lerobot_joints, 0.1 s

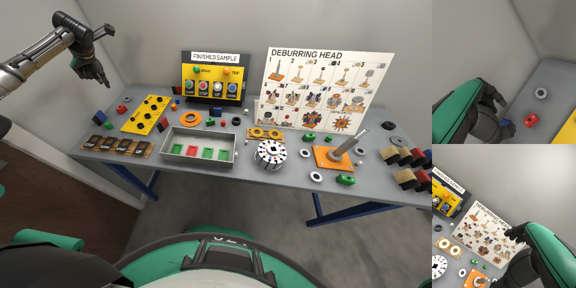R joints 111 54 -49 103 83 -115 43, 424 -246 496, 0 0 -100, 100 0 0, 96, tips 15 -12 123, 21 106 124, 4 106 125, -13 107 122, -28 104 102. L joints 79 59 -65 65 44 -83 69, 589 555 163, -1 0 -100, -42 -91 0, 20, tips 15 -22 125, 15 -71 125, 6 -44 74, -10 -40 66, -21 -39 59. Torso joints 283. Base. Head 9 49. Camera 112 12 488, 58 10 -81, 15 -99 -1
{"right_j1.pos": 111.5, "right_j2.pos": 53.7, "right_j3.pos": -49.5, "right_j4.pos": 102.6, "right_j5.pos": 82.6, "right_j6.pos": -115.4, "right_j7.pos": 43.0, "right_grip.pos": 100, "right_thumb_x.pos": 15.0, "right_thumb_y.pos": -12.0, "right_thumb_z.pos": 123.1, "right_index_x.pos": 21.1, "right_index_y.pos": 105.6, "right_index_z.pos": 124.2, "right_middle_x.pos": 4.0, "right_middle_y.pos": 106.3, "right_middle_z.pos": 125.3, "right_ring_x.pos": -12.5, "right_ring_y.pos": 106.7, "right_ring_z.pos": 121.6, "right_little_x.pos": -28.1, "right_little_y.pos": 104.4, "right_little_z.pos": 102.2, "left_j1.pos": 79.1, "left_j2.pos": 59.0, "left_j3.pos": -65.4, "left_j4.pos": 64.8, "left_j5.pos": 43.6, "left_j6.pos": -83.0, "left_j7.pos": 68.9, "left_grip.pos": 21, "left_thumb_x.pos": 15.0, "left_thumb_y.pos": -22.2, "left_thumb_z.pos": 124.5, "left_index_x.pos": 15.1, "left_index_y.pos": -71.3, "left_index_z.pos": 125.1, "left_middle_x.pos": 6.2, "left_middle_y.pos": -43.6, "left_middle_z.pos": 74.2, "left_ring_x.pos": -9.6, "left_ring_y.pos": -40.4, "left_ring_z.pos": 65.9, "left_little_x.pos": -21.2, "left_little_y.pos": -39.2, "left_little_z.pos": 59.4, "t1.pos": 283.3, "forward.pos": 0.0, "left.pos": 0.0, "turn_left.pos": 0.0, "pan.pos": 8.5, "tilt.pos": 49.2}

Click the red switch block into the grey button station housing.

{"right_j1.pos": 111.5, "right_j2.pos": 53.8, "right_j3.pos": -49.4, "right_j4.pos": 102.7, "right_j5.pos": 82.6, "right_j6.pos": -115.4, "right_j7.pos": 43.0, "right_grip.pos": 100, "right_thumb_x.pos": 14.9, "right_thumb_y.pos": -12.0, "right_thumb_z.pos": 123.1, "right_index_x.pos": 21.1, "right_index_y.pos": 105.6, "right_index_z.pos": 124.3, "right_middle_x.pos": 3.9, "right_middle_y.pos": 106.3, "right_middle_z.pos": 125.3, "right_ring_x.pos": -12.6, "right_ring_y.pos": 106.7, "right_ring_z.pos": 121.6, "right_little_x.pos": -28.2, "right_little_y.pos": 104.3, "right_little_z.pos": 102.2, "left_j1.pos": 75.5, "left_j2.pos": 56.1, "left_j3.pos": -68.9, "left_j4.pos": 60.4, "left_j5.pos": 42.3, "left_j6.pos": -79.2, "left_j7.pos": 77.1, "left_grip.pos": 21, "left_thumb_x.pos": 15.2, "left_thumb_y.pos": -22.3, "left_thumb_z.pos": 124.6, "left_index_x.pos": 15.1, "left_index_y.pos": -71.2, "left_index_z.pos": 125.3, "left_middle_x.pos": 6.1, "left_middle_y.pos": -43.6, "left_middle_z.pos": 74.6, "left_ring_x.pos": -9.7, "left_ring_y.pos": -40.7, "left_ring_z.pos": 66.0, "left_little_x.pos": -20.7, "left_little_y.pos": -38.7, "left_little_z.pos": 59.5, "t1.pos": 283.5, "forward.pos": 0.2, "left.pos": 0.0, "turn_left.pos": 0.0, "pan.pos": 8.5, "tilt.pos": 49.1}
